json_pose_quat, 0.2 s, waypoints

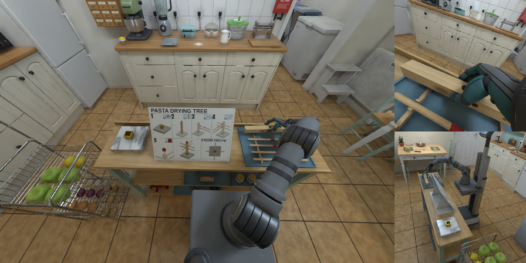R 545 -255 68, 0 48 -88, 100 0 0, 27, tips 12 20 104, 18 60 105, 3 60 105. Base. Camera 16 159 688, 62 2 -78, 3 -100 0
{"arm": {"position": [0.545, -0.255, 0.068], "rotation": [0.178, -0.686, -0.683, -0.175], "gripper": 0.027, "thumb": [0.012, 0.020, 0.104], "index": [0.018, 0.060, 0.105], "middle": [0.003, 0.060, 0.105]}, "base": [0.000, 0.000, 0.000]}

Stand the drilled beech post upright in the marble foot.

{"arm": {"position": [0.522, -0.237, 0.128], "rotation": [0.160, -0.702, -0.688, -0.094], "gripper": 0.013, "thumb": [0.014, 0.034, 0.101], "index": [0.018, 0.050, 0.103], "middle": [0.004, 0.055, 0.103]}}
